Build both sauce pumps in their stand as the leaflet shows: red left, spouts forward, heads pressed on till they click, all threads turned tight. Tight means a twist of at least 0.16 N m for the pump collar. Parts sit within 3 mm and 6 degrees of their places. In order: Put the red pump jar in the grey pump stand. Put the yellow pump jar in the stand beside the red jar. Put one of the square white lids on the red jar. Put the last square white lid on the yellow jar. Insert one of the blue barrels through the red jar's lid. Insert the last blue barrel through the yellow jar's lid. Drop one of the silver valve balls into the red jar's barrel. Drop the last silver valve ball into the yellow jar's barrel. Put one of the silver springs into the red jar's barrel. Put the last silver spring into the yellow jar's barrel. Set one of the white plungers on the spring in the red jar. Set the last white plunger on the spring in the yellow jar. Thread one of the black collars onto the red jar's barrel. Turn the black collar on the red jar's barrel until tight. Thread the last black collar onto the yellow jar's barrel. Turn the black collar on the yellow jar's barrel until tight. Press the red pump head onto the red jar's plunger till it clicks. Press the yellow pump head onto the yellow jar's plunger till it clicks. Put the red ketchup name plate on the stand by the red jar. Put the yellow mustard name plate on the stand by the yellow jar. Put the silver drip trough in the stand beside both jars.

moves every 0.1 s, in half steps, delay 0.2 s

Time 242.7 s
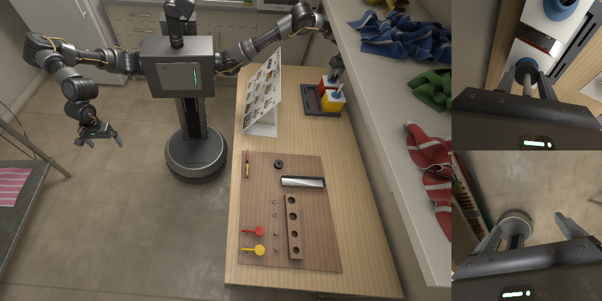C557 R374701387500600500400500496110e335620436 L658704509500600500400500500044e586621504

L500500500500632500500
L500500500500632502500
L500500500500632502500e520532493
L500502500500632500500
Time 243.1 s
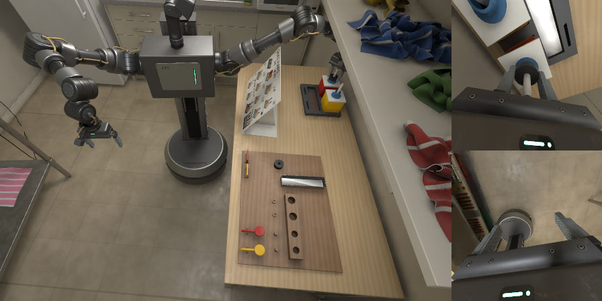C557 R373701387500600500400500496110e335620436 L658704509501600500437500578044e587624501

L500502500500624500510
L500500500500582500500
L500500500500536502500
hold
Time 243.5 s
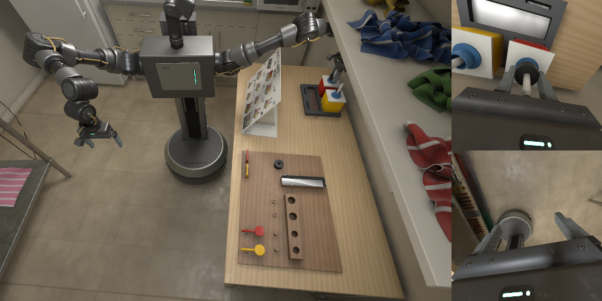C557 R373701387500600500400500496110e335620436 L658704509500600500517500599044e591629499

L498500500500500500500
hold
hold
L500500500
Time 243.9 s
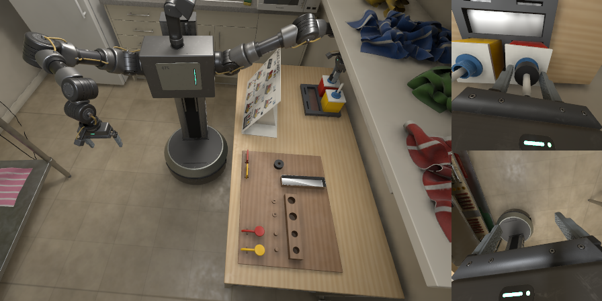C557 R374701387500600500400500496110e335620436 L658704509500600500524500597054e592631500

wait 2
L500500500500454500500
L500500500500406500500
L500498500500376500500
L498498500500374500500
